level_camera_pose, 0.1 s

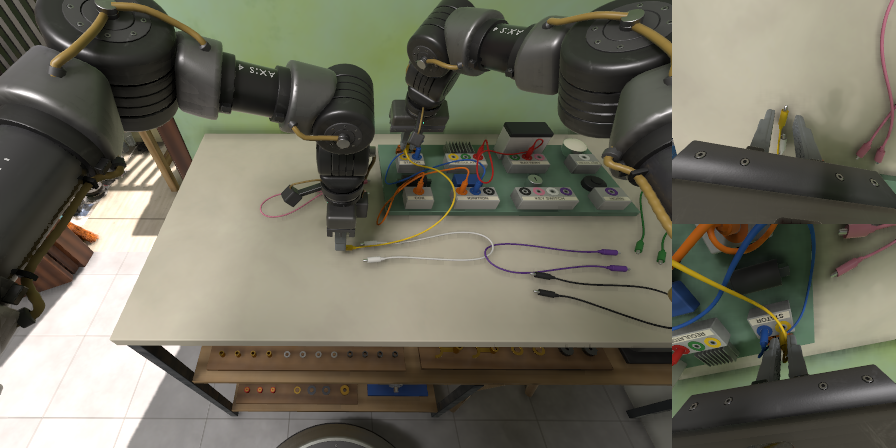R 169 446 619, 0 94 34, -100 0 1, 11. L 9 493 377, -1 100 0, 2 0 100, 27. Base. Camera 534, 0 77 64, 100 0 0
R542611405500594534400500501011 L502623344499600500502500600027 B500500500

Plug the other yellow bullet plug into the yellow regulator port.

R542614404501594534400500501000 L501630344500600500502500600027
